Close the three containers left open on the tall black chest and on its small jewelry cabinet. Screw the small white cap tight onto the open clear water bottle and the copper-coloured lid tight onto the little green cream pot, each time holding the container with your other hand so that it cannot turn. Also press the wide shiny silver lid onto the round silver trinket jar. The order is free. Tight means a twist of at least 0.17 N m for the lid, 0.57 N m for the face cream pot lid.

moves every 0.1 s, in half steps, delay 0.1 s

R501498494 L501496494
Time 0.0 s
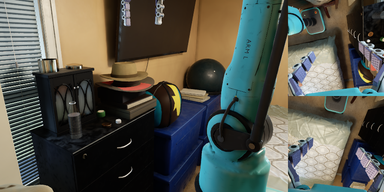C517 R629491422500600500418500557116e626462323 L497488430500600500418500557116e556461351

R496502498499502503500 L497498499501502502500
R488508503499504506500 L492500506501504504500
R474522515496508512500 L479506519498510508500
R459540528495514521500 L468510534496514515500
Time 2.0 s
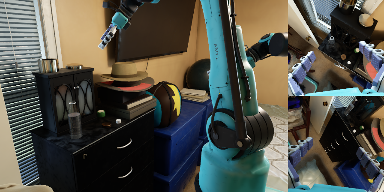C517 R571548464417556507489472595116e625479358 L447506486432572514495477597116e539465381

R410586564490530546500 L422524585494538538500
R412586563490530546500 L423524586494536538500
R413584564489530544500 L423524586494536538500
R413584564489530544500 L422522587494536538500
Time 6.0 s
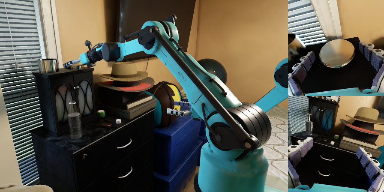C517 R533585493409500542542500591116e608523387 L398536533420534549552500585116e511498414

L501496497500500500464
hold
hold
hold
hold
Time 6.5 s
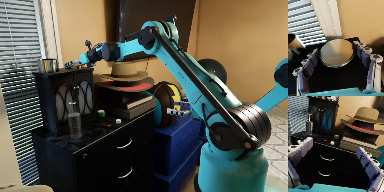C517 R533585493409500542542500591116e608523387 L398536533420534549552500585091e511498414

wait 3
L501482494
L501464494
L497436492
L492412484
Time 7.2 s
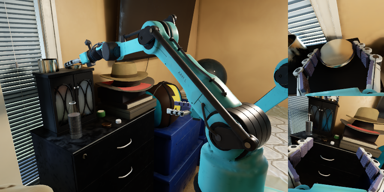C517 R533585493409500542542500591116e608523387 L398533533420534549552500585091e511497414

L476402465
L460406445
L439430421
L424456402
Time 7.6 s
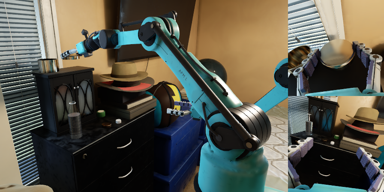C517 R533585493409500542542500591116e608523387 L394519528420534549552500585091e510493409

L415478393
L416490395
L433494413
L450496435
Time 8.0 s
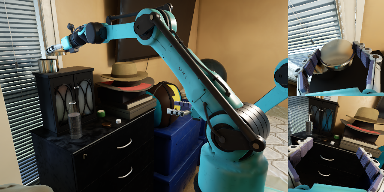C517 R533585493409500542542500591116e608523387 L381516512420534549552500585091e506490402

L473496460
hold
hold
hold
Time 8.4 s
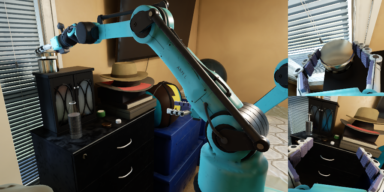C517 R533585493409500542542500591116e608523387 L376516506420534549552500585091e505489400

hold
hold
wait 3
L502504496
L501514494
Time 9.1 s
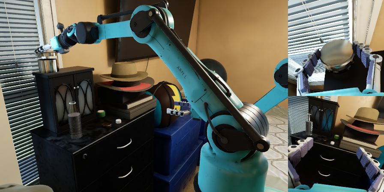C517 R533585493409500542542500591116e608523387 L376516506420534549552500585091e505489400

L501520494
L501522494
L502522496
L502518496
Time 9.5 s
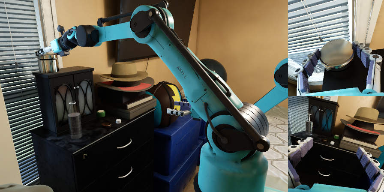C517 R533585493409500542542500591116e608523387 L376520506420534549552500585091e505489400

L502516496
L501518497
L499518498
hold
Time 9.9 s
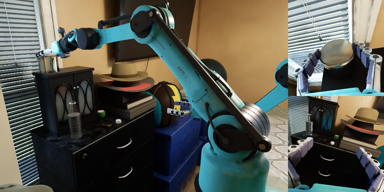C517 R533584492409500542542500591116e608523387 L376520505419532550552500585091e505490400

hold
L499512498
L498506497
L498498497
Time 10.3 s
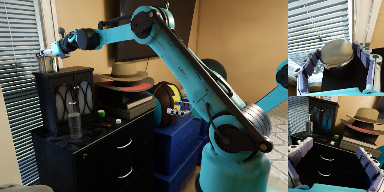C517 R533585493409500542542500591116e608524387 L376520505419532550552500585091e505490400

L501488497
L501482497
L501478497
L503478493
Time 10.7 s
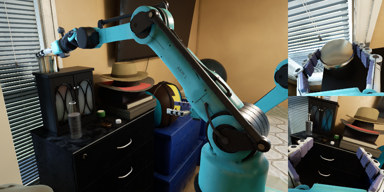C517 R533585493409500542542500591116e608523387 L376520506420534549552500585091e505490400

R505494494 L504482492500500500500
hold
R502496496 L501494494
hold
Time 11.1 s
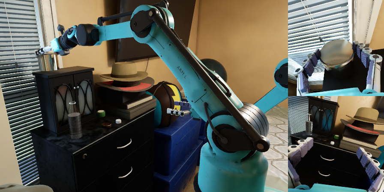C517 R533585493409500542542500591116e608523387 L376518505420534549552500585091e505489400

hold
hold
hold
L502498496
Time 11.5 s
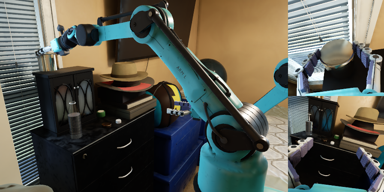C517 R533585493409500542542500591116e608523387 L376518506420534549552500585091e505489400

L502504496
L502508496
L501508494
hold
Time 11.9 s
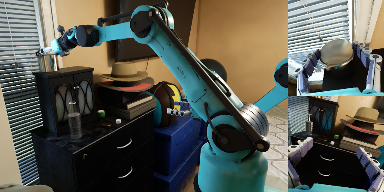C517 R533585493409500542542500591116e608523387 L376519506420534549552500585091e505489400

L501498494
hold
hold
L502496496500500500524
hold
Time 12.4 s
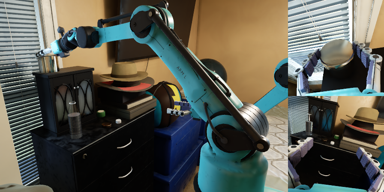C517 R533585493409500542542500591116e608523387 L376520505420534549552500585091e505489400

hold
hold
hold
hold
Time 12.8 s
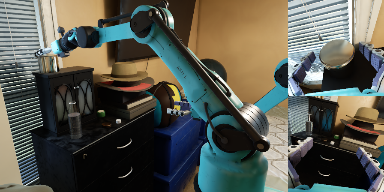C517 R533585493409500542542500591116e608523387 L376520506420534549552500585115e505489400

hold
hold
L506486491
L515476487
L534464475
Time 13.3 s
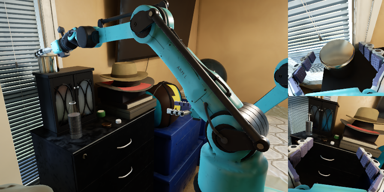C517 R533585493409500542542500591116e608523387 L376519505420534549552500585115e506488399

L553458464
L577464450
L595478440
L608500431
